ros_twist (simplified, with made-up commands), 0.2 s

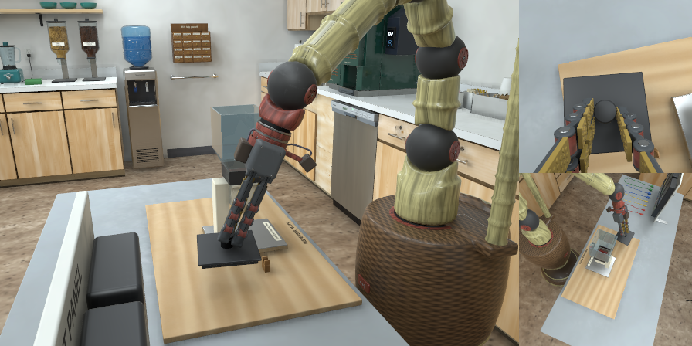R 605 223 152, 38 -5 -92, -14 -99 0, 28. Camera 744 945 496, -24 -92 -31, -97 26 -1

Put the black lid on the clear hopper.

twist: {linear: {x: -0.037, y: -0.049, z: 0.222}, angular: {x: -0.01, y: 0.03, z: 0.02}}
gripper: {position: 0.018}
